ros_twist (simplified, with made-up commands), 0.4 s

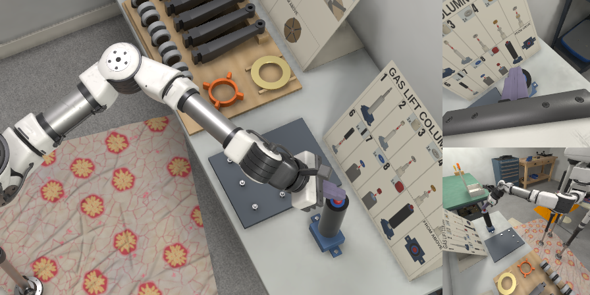R 828 -426 250, 61 -44 -66, -59 -81 0, 0. Base. Camera 285 -809 1682, 25 38 -89, 82 -57 -1

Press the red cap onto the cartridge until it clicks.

twist: {linear: {x: 0.002, y: 0.001, z: -0.009}, angular: {x: 0.00, y: 0.00, z: 0.00}}
gripper: {position: 0.000}
cmd_vel: {linear: {x: 0.000, y: 0.000}, angular: {z: 0.000}}
